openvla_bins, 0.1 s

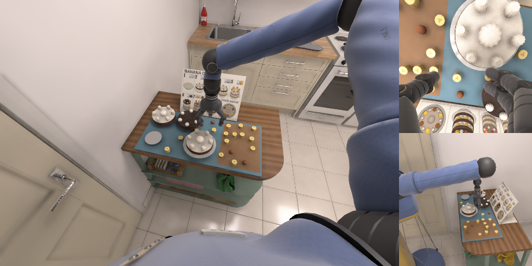R 60 -60 892, 1 62 78, -99 -10 9, 85, tips 0 -60 177, 15 46 178, -15 48 178. Base. Head -8 51. Camera 1634, 0 -62 -78

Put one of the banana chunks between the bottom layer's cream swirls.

133 127 134 127 134 135 109 128 130 128 128 125 128 128 125 128 128 128 128 128 128
